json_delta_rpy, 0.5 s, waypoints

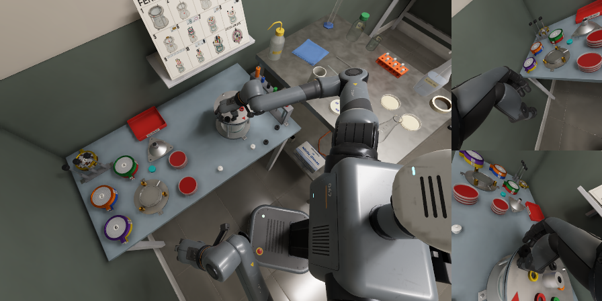R 461 -439 186, 1 0 -100, 100 10 1, 36, tips 17 20 123, 26 73 125, 6 73 125, -13 40 67. L 475 132 245, 1 1 -100, -100 -3 -1, 37, tips 17 -20 124, 26 -73 125, 6 -73 125, -13 -40 66. Base. Camera 355 91 1043, 9 -39 -92, -98 -18 -2

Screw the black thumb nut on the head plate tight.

{"right": {"position": {"x": 0.1, "y": -0.1, "z": 0.8}, "rotation": {"roll": 0.0, "pitch": -0.1, "yaw": 0.0}, "grip": 0.22, "thumb": {"thumb_x": 0.1, "thumb_y": 5.3, "thumb_z": 0.0}, "index": {"index_x": -0.4, "index_y": -9.3, "index_z": 0.0}, "middle": {"middle_x": 0.0, "middle_y": -9.7, "middle_z": 0.0}, "ring": {"ring_x": -0.1, "ring_y": -0.1, "ring_z": -0.5}}, "left": {"position": {"x": -0.2, "y": 0.3, "z": 0.0}, "thumb": {"thumb_x": 0.1, "thumb_y": -0.1, "thumb_z": 0.0}, "index": {"index_x": 0.1, "index_y": -0.4, "index_z": 0.2}, "middle": {"middle_x": 0.0, "middle_y": 0.1, "middle_z": 0.0}, "ring": {"ring_x": -0.1, "ring_y": 0.0, "ring_z": 0.1}}, "base": {"forward": -0.1, "left": 0.0, "turn_left": 0.0}}
